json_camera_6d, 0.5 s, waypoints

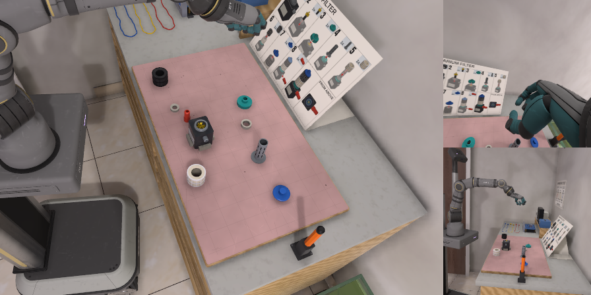R 53 -254 749, 13 16 98, 98 15 -15, 5, tips 15 27 90, 15 52 92, 5 36 63. Camera 856, 9 -54 -84
{"arm": {"position": [0.053, -0.254, 0.749], "rotation": [0.169, -0.976, 0.139, 0.978, 0.148, -0.149], "gripper": 0.005, "thumb": [0.015, 0.027, 0.090], "index": [0.015, 0.052, 0.092], "middle": [0.005, 0.036, 0.063]}}

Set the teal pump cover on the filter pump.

{"arm": {"position": [0.100, -0.190, 0.955], "rotation": [-0.209, -0.897, 0.389, 0.977, -0.170, 0.132], "gripper": 0.005, "thumb": [0.015, 0.027, 0.091], "index": [0.015, 0.052, 0.092], "middle": [0.005, 0.036, 0.063]}}
